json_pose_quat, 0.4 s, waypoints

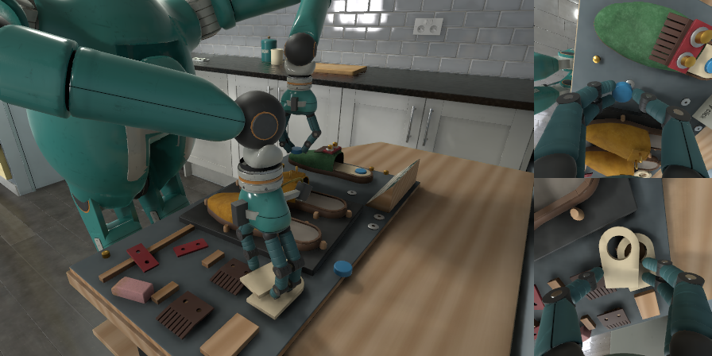R 544 -164 843, 7 -1 -100, 95 -31 7, 54, tips 0 -36 145, 12 35 146, -12 35 146. L 362 225 892, 0 0 -100, 97 24 0, 21, tips 0 21 145, 12 -18 146, -12 -18 146. Base. Camera 778 -490 1192, -53 73 -43, 81 58 0
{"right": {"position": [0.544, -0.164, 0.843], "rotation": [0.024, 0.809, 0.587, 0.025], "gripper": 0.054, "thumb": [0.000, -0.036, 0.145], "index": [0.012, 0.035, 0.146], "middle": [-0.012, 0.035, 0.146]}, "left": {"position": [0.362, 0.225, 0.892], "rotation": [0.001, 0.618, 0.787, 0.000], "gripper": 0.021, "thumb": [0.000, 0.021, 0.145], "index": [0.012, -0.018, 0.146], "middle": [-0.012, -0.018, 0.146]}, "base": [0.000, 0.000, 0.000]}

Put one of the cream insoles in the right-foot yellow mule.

{"right": {"position": [0.569, -0.171, 0.842], "rotation": [0.031, 0.730, 0.682, 0.033]}, "left": {"gripper": 0.007, "thumb": [0.000, 0.016, 0.144], "index": [0.012, -0.015, 0.145], "middle": [-0.012, -0.015, 0.145]}}
